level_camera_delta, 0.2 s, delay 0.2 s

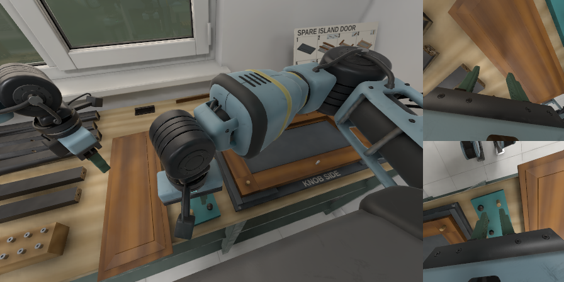R -38 371 141, 1 100 1, -96 1 -26, 26. L -303 350 238, 0 100 0, 83 0 -56, 60. Base. Head -17 49. Camera 441, 0 75 66, 100 0 0

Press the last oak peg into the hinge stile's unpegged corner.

R488507487499496501500 L500500500 E501500
